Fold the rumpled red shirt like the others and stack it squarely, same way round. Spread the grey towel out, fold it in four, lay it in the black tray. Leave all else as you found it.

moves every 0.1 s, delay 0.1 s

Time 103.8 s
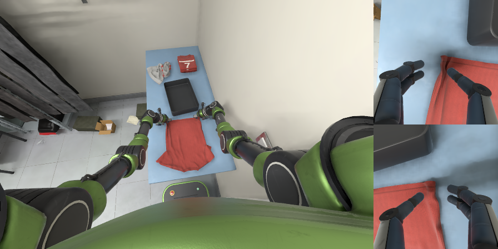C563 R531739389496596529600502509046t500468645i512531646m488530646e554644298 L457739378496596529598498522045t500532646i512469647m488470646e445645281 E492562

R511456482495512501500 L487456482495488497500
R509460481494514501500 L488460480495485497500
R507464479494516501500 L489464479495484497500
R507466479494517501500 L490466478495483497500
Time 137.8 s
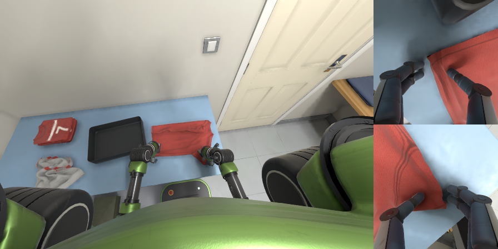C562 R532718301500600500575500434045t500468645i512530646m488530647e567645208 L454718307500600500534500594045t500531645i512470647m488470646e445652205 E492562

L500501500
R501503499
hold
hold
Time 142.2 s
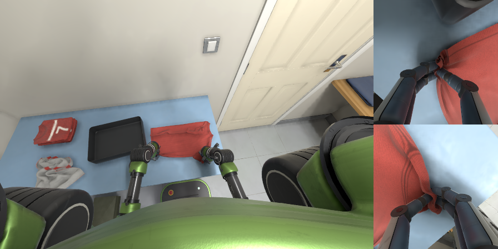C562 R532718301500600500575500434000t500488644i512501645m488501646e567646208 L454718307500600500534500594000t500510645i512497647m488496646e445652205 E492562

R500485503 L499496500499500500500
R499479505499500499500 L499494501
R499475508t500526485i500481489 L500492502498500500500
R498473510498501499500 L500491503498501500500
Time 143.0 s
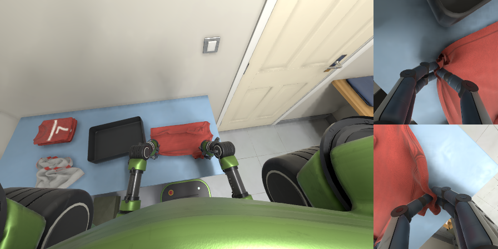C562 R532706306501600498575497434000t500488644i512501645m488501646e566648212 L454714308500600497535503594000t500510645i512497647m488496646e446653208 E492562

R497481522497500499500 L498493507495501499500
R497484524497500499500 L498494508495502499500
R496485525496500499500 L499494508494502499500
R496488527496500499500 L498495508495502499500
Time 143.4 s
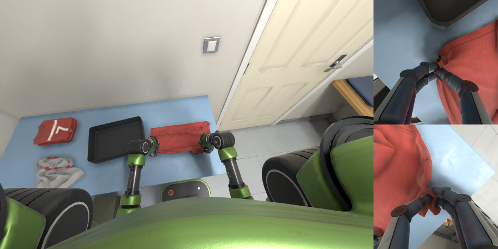C562 R531700313502600494575495434000t500488644i512501645m488501646e563652221 L454712310501600492536507593000t500510645i512497647m488496646e446654212 E492562

R496490528496500499500 L498496508494502499500
R496494529496500500500 L498497508494502499500
R496497528496500500500 L498498508494502499500
R496500528496500500500 L498499509494502499500
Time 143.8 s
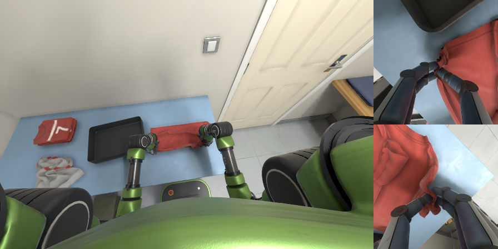C563 R529696322502599489575491434000t500488644i512501645m488501646e559656236 L453710313502599484539514591000t500510645i512497647m488496646e447656220 E492562

R496502528497500499500 L498500509495502499500
R496505528497500499500 L498501508495503499500
R496507528497500499500 L498501508495503499500
R497511526497500500500 L498502507495502499500
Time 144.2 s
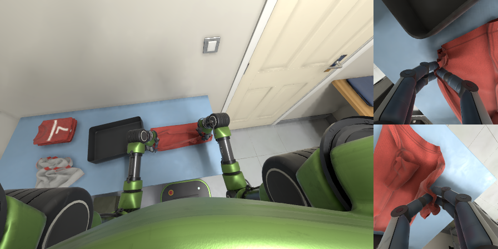C563 R528698332503599485575488435000t500488644i512501645m488501646e557657247 L452711316503598478542519589000t500510645i512497647m488496646e447657227 E492562

R497514524497500500500 L499503507495502499500
R497518521497500500500 L499505506495501499500
R497521518 L499506505496502499500
R498523515498500499500 L499508504497501499500
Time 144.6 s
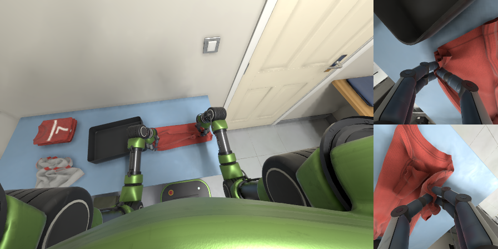C563 R527702339503598481575485435000t500488644i512501645m488501646e555657256 L452712318503596473544523587000t500510645i512497647m488496646e447657232 E492562

R499525512 L499508503498501499500
R499523509 L499508502
R499521505500500500500 L500507501499501499500
R500517503 L500505500
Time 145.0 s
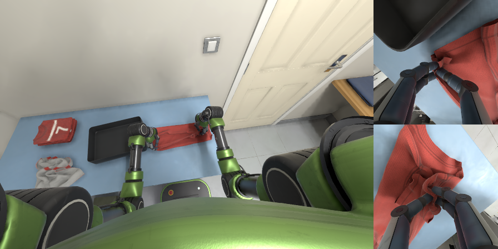C563 R526710343504598479575483436000t500488644i512501645m488501646e554657259 L452715319504595470545525586000t500510645i512497647m488496646e447657234 E492562

R500513501 L500504500
hold
hold
L500500499
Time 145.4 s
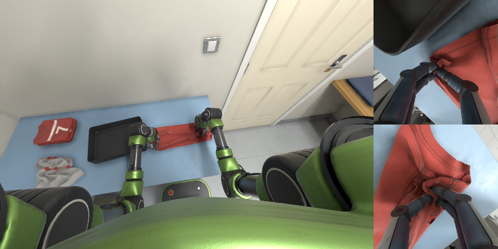C563 R526714344504598479575483436000t500488644i512501645m488501646e554657260 L452716320505595470545525585000t500510645i512497647m488496646e446657235 E492562

hold
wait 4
R500497498
R500493497
R501488494
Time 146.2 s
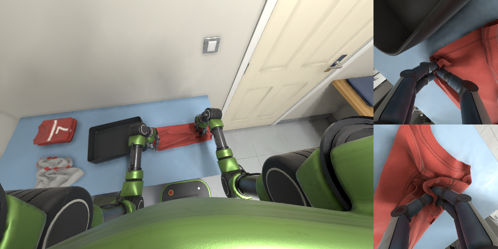C563 R526714344504598479575483436000t500488644i512501645m488501646e554657260 L452716320505595470545525586000t500510645i512497647m488496646e446657235 E492562

R501484492
R502480489
R502477486
R502478481499501501500
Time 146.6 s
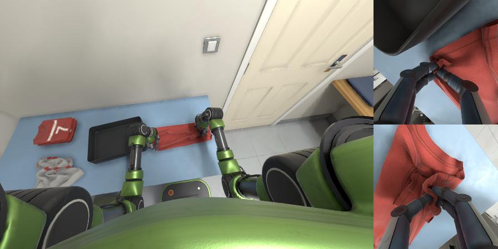C563 R526708341504598480575484436000t500488644i512501645m488501646e555657257 L452716320505595470545525586000t500510645i512497647m488496646e446657235 E492562

R502481477500501501500
R503487474503501501500
R504493472507500501500
R504498470509500501500
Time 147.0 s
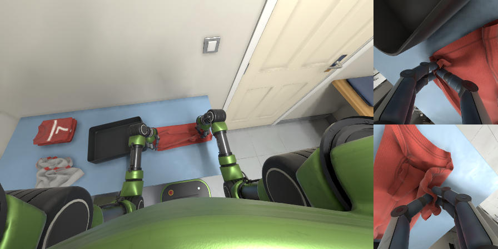C563 R527703334503598482574486434000t500488644i512501645m488501646e556657248 L452716319505595470545525586000t500510645i512497647m488496646e446657235 E492562

R504500468511500502500
R504501468511500502500
R505501468511500502500
R505503468509500501500
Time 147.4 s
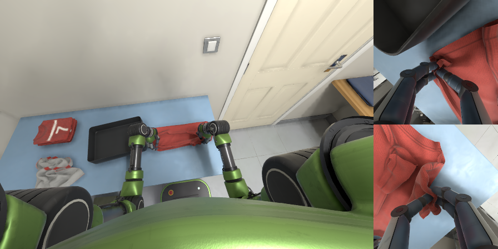C563 R529704324501600494575496433000t500488644i512501645m488501646e560655232 L451716320505595470545525586000t500510645i512497647m488496646e446657235 E492562

R505505469
R504509470503500500500
R504512472
R503513476
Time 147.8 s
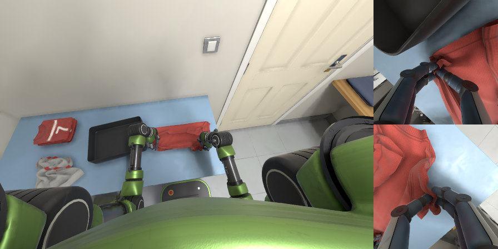C563 R530706315500600500575500433000t500488644i512501645m488501646e563651220 L451716320505595470545525586000t500510645i512497647m488496646e446657236 E492562

R503513480
R502511484
R502508488
R501505492
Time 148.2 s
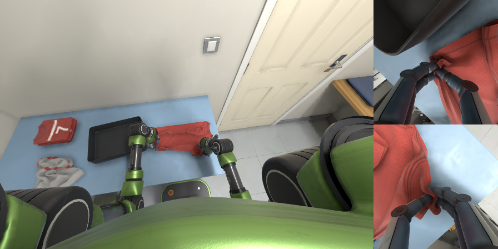C563 R531710309500600500575500433000t500488644i512501645m488501646e565649214 L451716320505595470545525586000t500510645i512497647m488496646e446657236 E492562

hold
hold
hold
R500498502
R500495504
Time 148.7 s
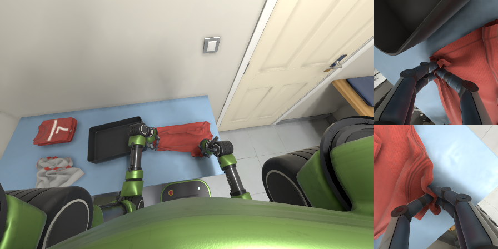C563 R531710309500600499575500433000t500488644i512501645m488501646e565649214 L451716320505595470545525586000t500510645i512497647m488496646e446657235 E492562

R500492508
R499490511
R498488516
R497487520 L500500500
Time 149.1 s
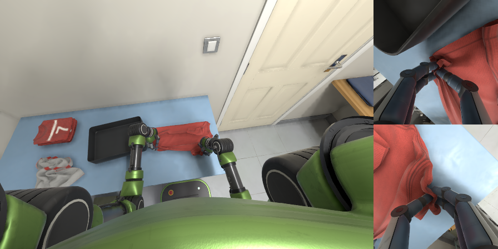C563 R531708311500600500575500433000t500488644i512501645m488501646e565650216 L451716320505595470545525586000t500510645i512497647m488496646e446657236 E492562

R497488523
R497490524 L500500501
R496492525
R496493526 L499500501
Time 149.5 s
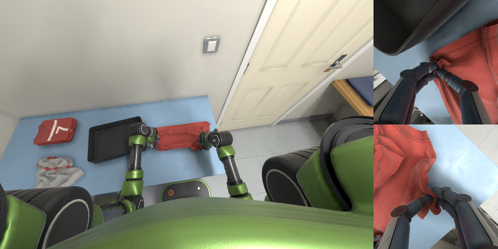C563 R529704320500600499575500433000t500488644i512501645m488501646e562653224 L451716320504595470545525586000t500510645i512497647m488496646e446657236 E492562

R495495526 L499500501
R496497526499500500500
R496499525496500499500 L500499501
R496501525492500499500 L500499501
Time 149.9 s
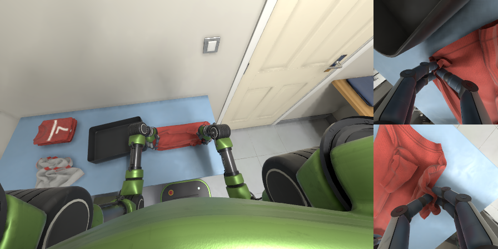C563 R528703328500600498575498433000t500488644i512501645m488501646e560655234 L451716321505595470545525586000t500510645i512497647m488496646e446657236 E492562

R496504524489500499500 L500500501
R496506524488500499500 L500500501
R496508523489500498500 L500500501
R496509522490500498500 L500500501
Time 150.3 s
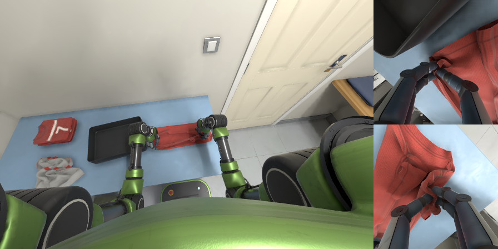C563 R527705335502599487575490434000t500488644i512501645m488501646e557657245 L451716321504595470545525586000t500510645i512497647m488496646e446657237 E492562

R496511521493500499500 L500500502
R496513520 L499500502
R497514517 L499499502
R497514514 L499499502
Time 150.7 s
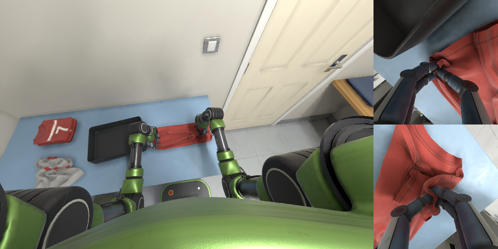C563 R525709343503598479574484435000t500488644i512501645m488501647e554657258 L451716322504595470545525585000t500510645i512497647m488496646e446657237 E492562

R498512510
R499509508 L500499501
hold
hold
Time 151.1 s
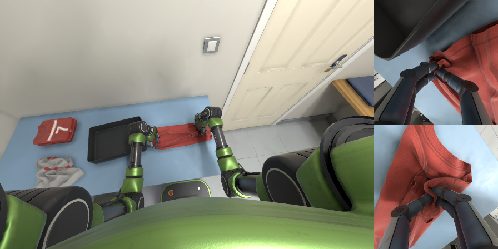C563 R525713346503598479574484435000t500488644i512501645m488501647e554657261 L451716323505595470545525586000t500510645i512497647m488496646e446657238 E492562

R500500500
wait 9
R500499499501499500500i500482489m500477486 L500500499501500501500t500471483i500525486m500521488
R500499499502499500500t500516491i500492494m500489492 L500500499503500501500t500482490i500513492m500511493
R500499500503499500500t500497499i500513500m500511499 L500500500505500501500t500503498i500491498m500490499
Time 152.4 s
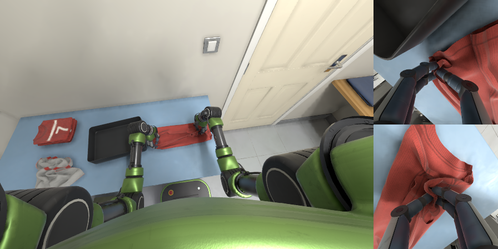C563 R525713346503598480575485435000t500488644i512501645m488501647e554657261 L451716323504595470545525586000t500510645i512496647m488496646e446657238 E492562

R500499501504500500500t500482502i500523502m500521500 L500499501506500501500t500519500i500480499m500478500
R500499502504500500500t500478503i500527502m500525501 L500499503506500501500t500523501i500475500m500474501
R499499504504500500500m500521501 L499499505506500501500t500518502i500479501
R499499505504500501500t500494500i500510500m500511500 L499499507506500501500t500507501i500489501m500491501
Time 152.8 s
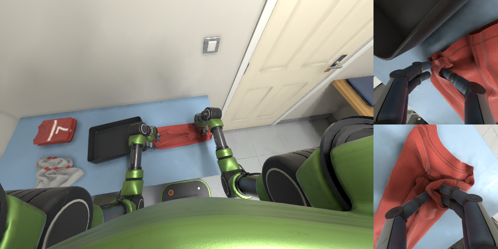C563 R525713347503599484575487435035t500472645i512524646m488523647e554657259 L451716324503597476545520587035t500528645i512476646m488475646e446657235 E492562

R499499505504500501500t500499500i500503500 L499499508506500501500i500496500m500498500
R499499505504500501500 L499499508507500501500
R499498505504500500500 L499499507507500501500
R499498505504500500500 L499500507507500501500
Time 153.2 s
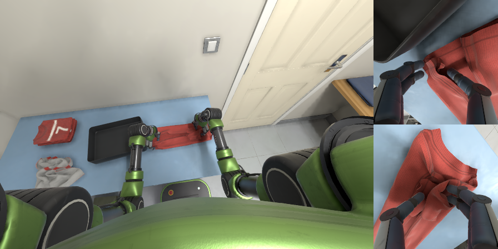C563 R524713349502599488575491435044t500469645i512530646m488530646e554657259 L450716326502598483545515588045t500531646i512470647m488470647e447657234 E492562

R499499505504500500500 L499500507506500501500
R499499506504500501500 L499500507506500501500
R499499506504500501500 L499499507506500501500
R500499505504500501500 L499499507506500501500
